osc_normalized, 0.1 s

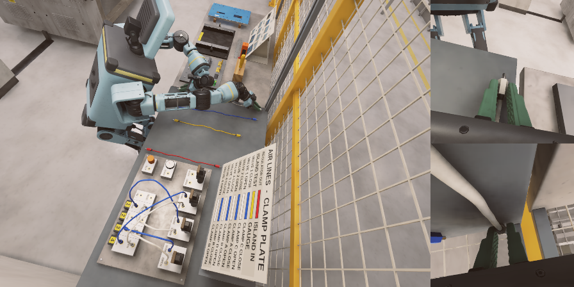R 826 -248 19, 70 -43 -57, 51 86 -2, 15. L 363 29 21, -71 41 -58, 50 87 1, 15. Base. Camera 150 -1007 1062, 25 46 -85, 95 -30 11

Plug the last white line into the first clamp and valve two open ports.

[-0.037, -0.020, 0.080, 0.011, 0.029, -0.051, 1.00, 0.008, 0.039, 0.083, -0.032, -0.027, -0.027, 1.00, 0.000, 0.000, 0.000]
